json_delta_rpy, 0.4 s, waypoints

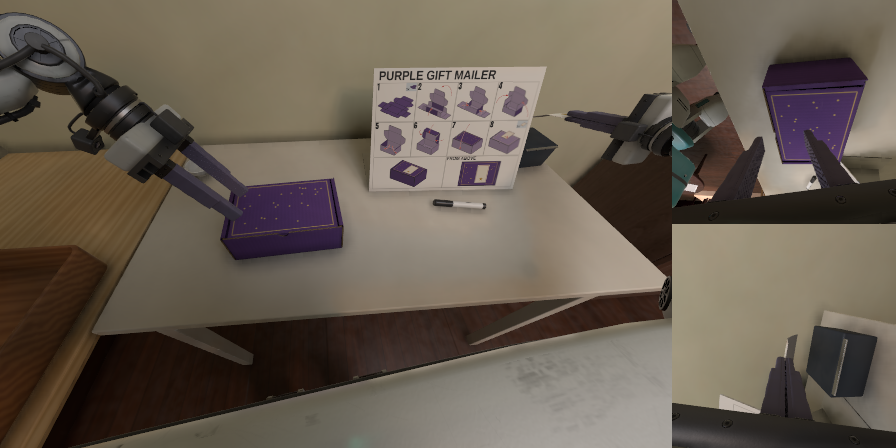R 592 -724 955, 97 -3 -26, -26 1 -97, 0. L 465 113 936, -14 -52 -84, 99 -5 -14, 60. Base. Camera 144 -14 1235, 61 -12 -78, -19 -98 0

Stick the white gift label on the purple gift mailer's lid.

{"right": {"position": {"x": 0.2, "y": 1.0, "z": -1.1}, "rotation": {"roll": 0.0, "pitch": 0.0, "yaw": -0.1}}, "left": {"position": {"x": 0.0, "y": 0.0, "z": -0.1}}, "base": {"forward": 0.0, "left": -0.1, "turn_left": 0.0}}
